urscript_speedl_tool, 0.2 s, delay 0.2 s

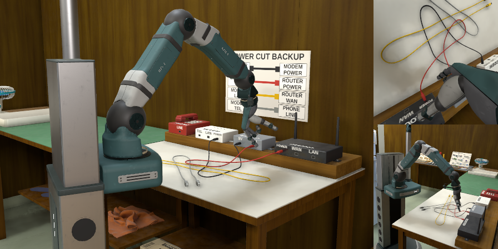R 295 323 1575, 75 66 -7, -56 69 46, 65, tips 17 -7 124, 15 103 124, 6 43 74. Base. Camera 453, 0 17 99, 100 1 0

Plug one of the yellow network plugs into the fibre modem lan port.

speedl(in_tool([0.005, 0.044, -0.046, -0.02, 0.10, 0.24]), a=5)
rq_move(81)
set_thumb([-0.003, 0.032, 0.005])
set_index([0.000, -0.026, 0.008])
set_middle([0.000, 0.000, 0.000])
set_base([0.000, 0.000, 0.00])
